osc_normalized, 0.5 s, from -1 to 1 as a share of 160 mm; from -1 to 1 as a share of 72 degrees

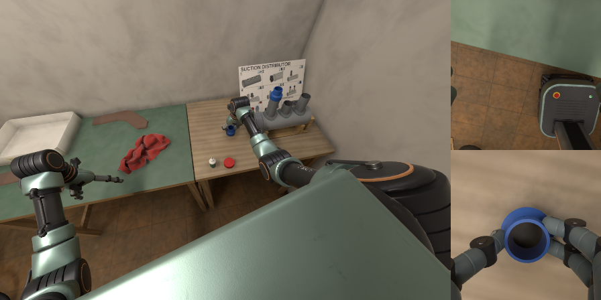R 653 -303 48, 31 1 -95, 5 -100 0, 31, tips 0 -24 145, 12 22 146, -12 24 146. L 520 351 119, 9 0 -100, 0 -100 0, 126, tips 0 75 145, 12 -74 147, -12 -74 147. Base. Head -24 56. Camera 119 -29 714, 51 -23 -83, -41 -91 0

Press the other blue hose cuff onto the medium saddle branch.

[0.011, -0.027, 0.190, 0.002, -0.004, 0.000, 0.76, 0.000, 0.000, 0.000, 0.000, -0.010, -0.004, 0.000, -0.009, -0.003, 0.000, 0.000, 0.000, 0.000, 0.000, 0.000, -1.00, 0.000, 0.000, 0.000, 0.000, 0.000, 0.000, 0.000, 0.000, 0.000, 0.000, 0.000, 0.000, 0.000, 0.000]
